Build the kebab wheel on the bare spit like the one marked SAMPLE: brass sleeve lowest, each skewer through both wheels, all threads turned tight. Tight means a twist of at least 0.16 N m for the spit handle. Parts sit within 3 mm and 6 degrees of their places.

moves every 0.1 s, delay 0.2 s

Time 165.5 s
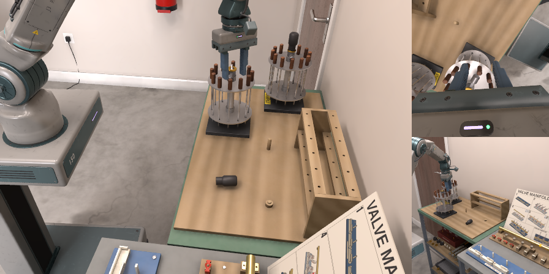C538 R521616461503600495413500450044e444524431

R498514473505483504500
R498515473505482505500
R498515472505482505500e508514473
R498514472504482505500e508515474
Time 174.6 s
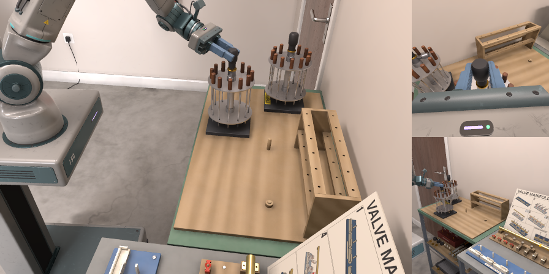C538 R523609485582534454451500413028e439524465

R500500500
hold
hold
hold
R500500500500500500514
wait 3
R500500500501500502500
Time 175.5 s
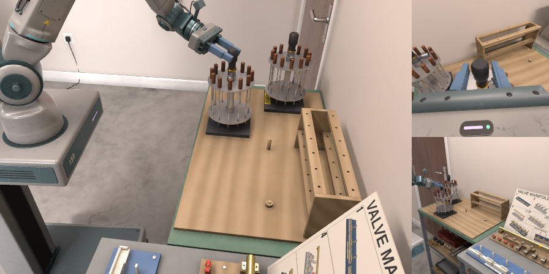C538 R523609485582534454451500413042e439524465

R500502499504500508500
R500503499508500513500
R500503500509500516500
R500502501509500516500
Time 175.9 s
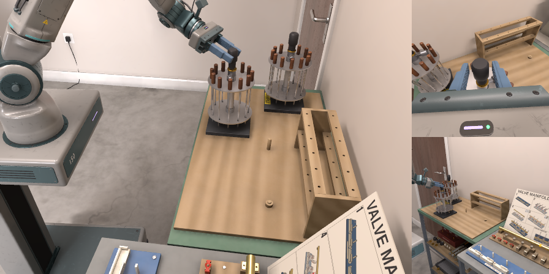C538 R523610485578545456451500413042e437522461

R499503500510500517500
R499502500510500517500
R499502500510500517500
R499502500509500516500
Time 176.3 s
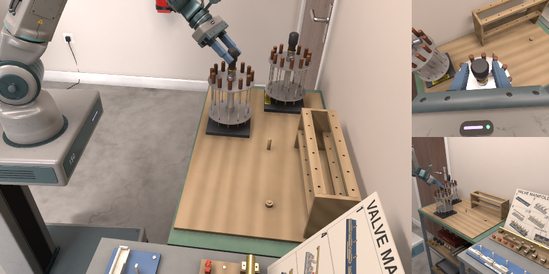C538 R523610485564568464451500413042e436519455

R499502500509500516500
R499501501509500517500
R499501501509500517500
R498501500509500517500
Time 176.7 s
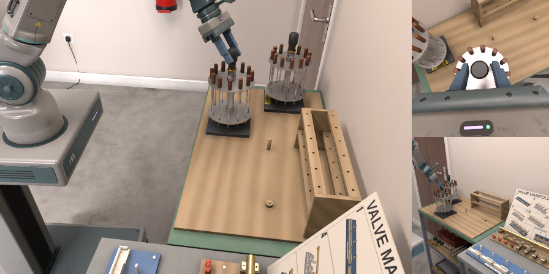C538 R523611485546585474451500413042e438520448

R498500500510500517500
R498500501510500517500
R498500501509500516500e520515482
R498500501509500516500
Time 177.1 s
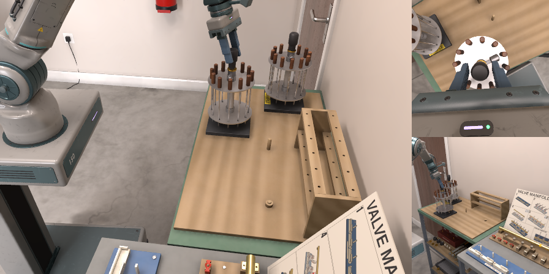C538 R522611485523597487450500413042e444524441

R498500500508500515500
R499499501506499511500
R499500501503500505500
R499500500
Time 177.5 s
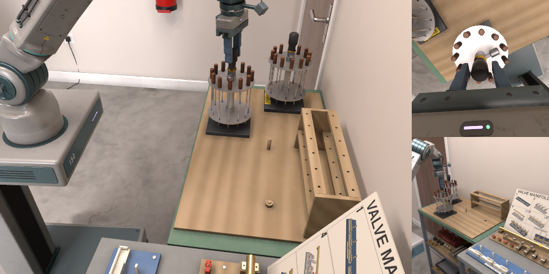C538 R522611486502600499451500413042e452530436

R499500499500500500500
hold
R500500500
R500500500500503500485
R500500500500510500500
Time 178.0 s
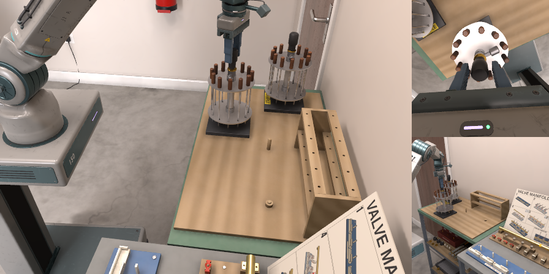C538 R521611486501600499451500413042e452530435

R500500500500521500500
R500500499500537500500
R500500500500548500500
R500500500500552500500
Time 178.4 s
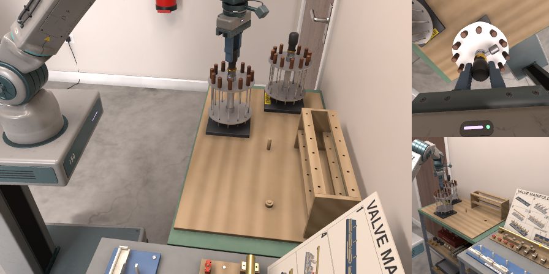C538 R521611486501600500432501426029e451529438

R500500500500552500500e495496510
R500500499500553500500
R500500499500547500500
R500500499500534500500
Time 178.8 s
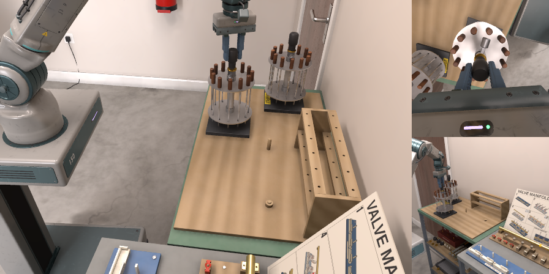C538 R521611486501600499400501494029e448527443

R500500499500523500500
R500500500500518500500
R500500500500517500500
R500500500500517500500
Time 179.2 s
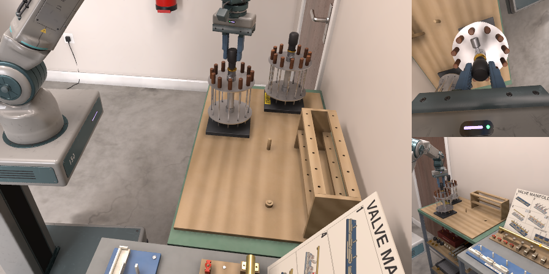C538 R521611486501600500409501541029e447526446

R500500499500515500500
hold
hold
R500500500500492500510
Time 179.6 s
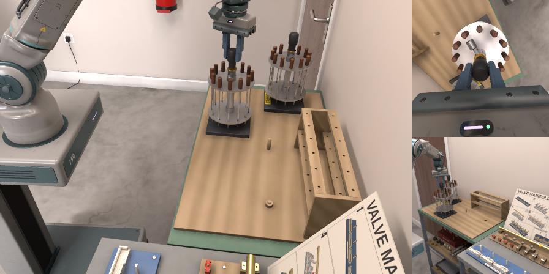C538 R521611486501600500420501560029e446526447

R500500500500482500500e504502493
R500500500500467500500
R500499500500454500500
R500500500500447500500
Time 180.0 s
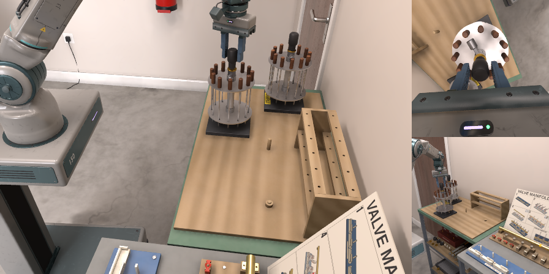C538 R521611486501600500410501545039e447526445

R500500500500446500500e507505487
R500500499500446500500
R500500500500446500500
R500500500500446500500e507507487
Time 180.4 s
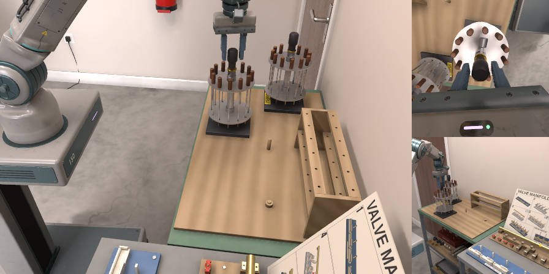C538 R521611486501600499405501469039e450528440

R500500500500446500500
R500500499500446500500
R500500500500446500500e508509487
R500500501500446500500
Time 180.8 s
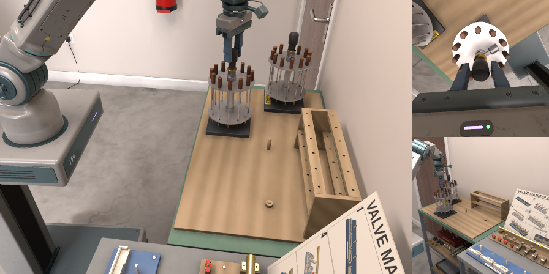C538 R521611486501600500456500410039e452531435

R500500500500446500500
R500500500499446500500e509510487
R500500500500446500500
R500500500500446500500
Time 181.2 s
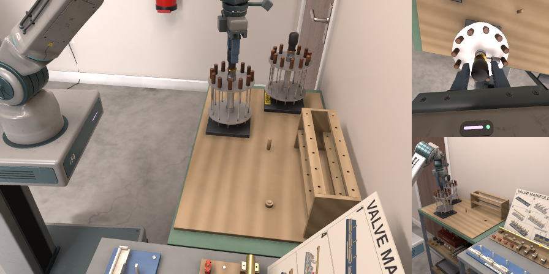C538 R521611486501600500534499406039e456535429

R500500500500446500500e508512489
R500500500500446500500
R501500499500446500500
R500500499500446500500e508514490
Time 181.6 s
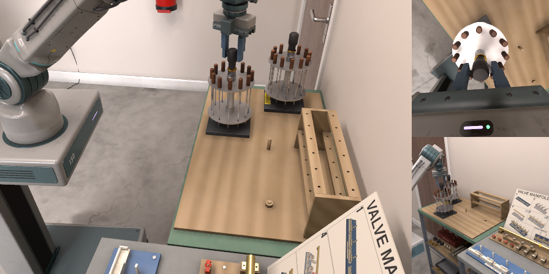C538 R521611486501600500591499459039e459540424

R499500500500446500500
R500500500500446500500e509515491
R500500500500446499500
R500500500500446499500
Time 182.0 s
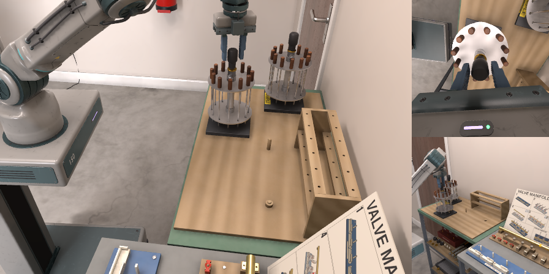C538 R521611486501600500593499537039e463546420

R499500500499451500500e508514494
R500500501500476500500
R500501500500505500488
R499500500500531500500
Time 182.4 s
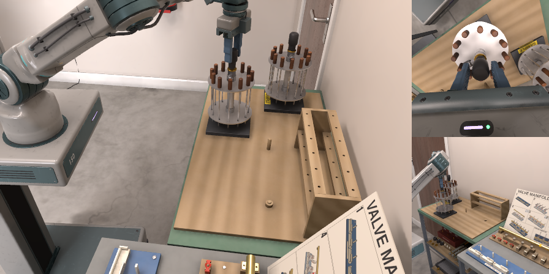C538 R521611486501600500545500589039e465551417

R499500500500547500500
R499500500500553500500e493487508
R500500500500554500500
R500500500500554500500
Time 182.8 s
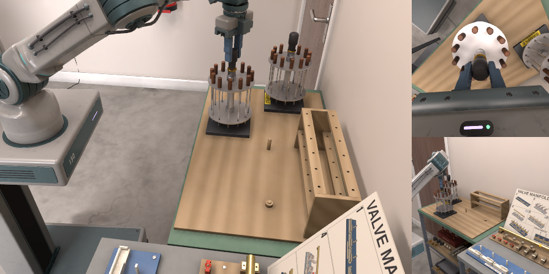C538 R521612486501600500582499557029e463546420

R500500501500555500500e492487509
R500500501500555500500
R500500501500554500500
R500500501500554500500e492489511
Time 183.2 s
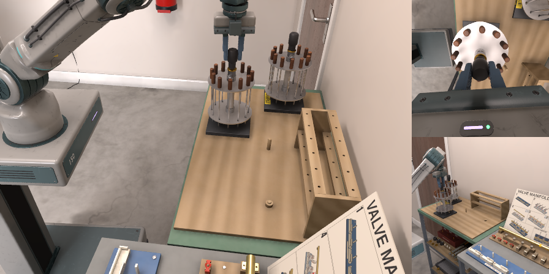C538 R521612486501600500598499481029e459540424

R501500500500554500500
R501500500500554500500
R501500500500552500500e493490511
R501499500500539500500
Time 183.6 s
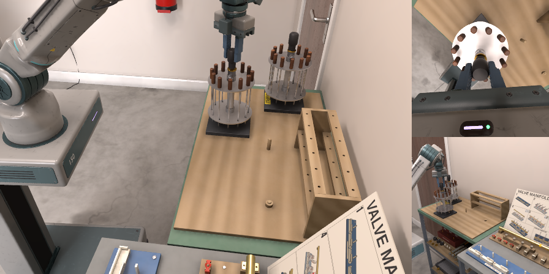C538 R521612486501600500554499416029e456535429

R501499500500526500500
R501499500500519500500
R501499500500518500500
R501499500500518500500
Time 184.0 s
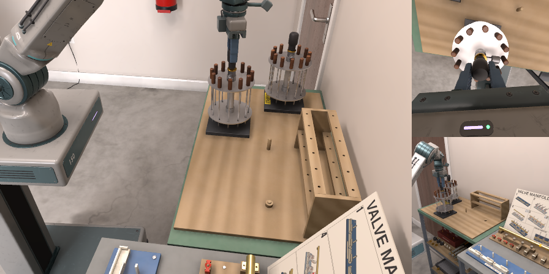C538 R521612486501600500505500400029e454533432

R501499500500520500500
R501499500500532499500e497496506
R501500500500546499500
R501500500500553500500
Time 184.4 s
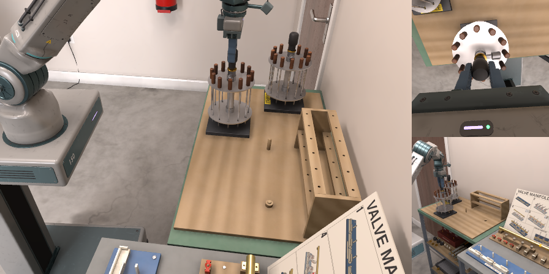C538 R521612486501600500474500403029e453531434

R501500499500554500500
R501500499500554500500e494495511
R501500499500554500500
R501500499500554500500
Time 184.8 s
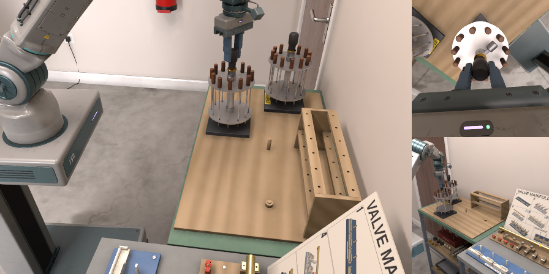C538 R521612486501600500414501448029e450528440

R500500499500554500500
R500500499500554500500e495496510
R500499499500551500500
R500499499500532500500
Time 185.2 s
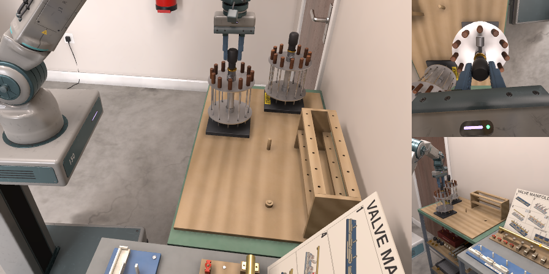C538 R521612486501600500406501535029e447526445

R500499499499512500500
hold
hold
R500499499500492500509
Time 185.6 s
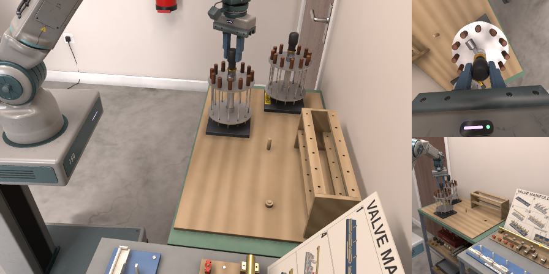C538 R522612486501600499421501561029e447526447

R500499500500482500500
R499499500500467500500
R499501500500454500500e505504488
R500501500500447500500
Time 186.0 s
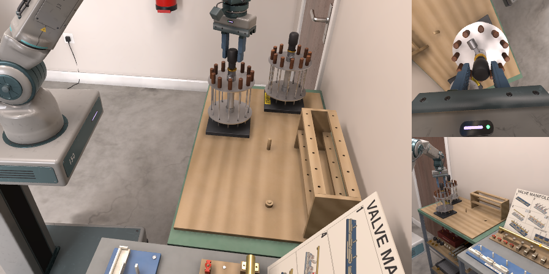C538 R522611486501600500411501545038e447526446

R501500499500446500500
R500499500500446500500
R499500500500446500500e507506486
R499501500500445500500
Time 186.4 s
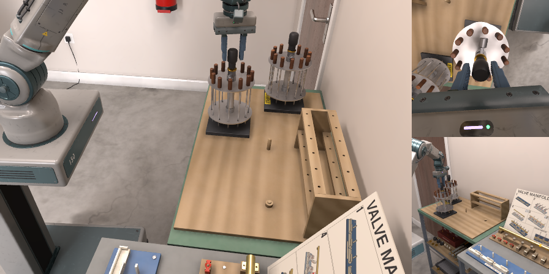C538 R522611486501600499405501470038e449528440

R500500500500446500500
R500499501500446500500e508508487
R500500500500446500500
R501501499500446500500
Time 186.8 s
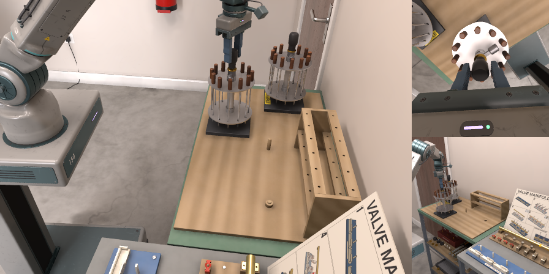C538 R521611486501600500455500411038e452531435

R500500500500446500500e509510487
R500499500500446500500
R500500499500446500500
R500500500499446500500e509512489
